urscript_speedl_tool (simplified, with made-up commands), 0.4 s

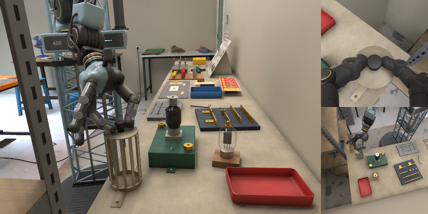R -110 213 545, 39 67 -64, -86 0 -52, 21, tips 0 -24 175, 30 106 171, 0 21 178, -30 95 176. Base. Camera 380, -1 31 95, 100 5 0

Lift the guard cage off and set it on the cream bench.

speedl(in_tool([0.000, 0.001, -0.001, 0.00, 0.00, 0.00]), a=5)
rq_move(211)
set_thumb([0.000, -0.010, -0.002])
set_index([0.000, 0.000, 0.000])
set_middle([0.000, 0.013, -0.003])
set_ring([0.000, 0.000, 0.000])
set_base([0.000, 0.000, 0.000])
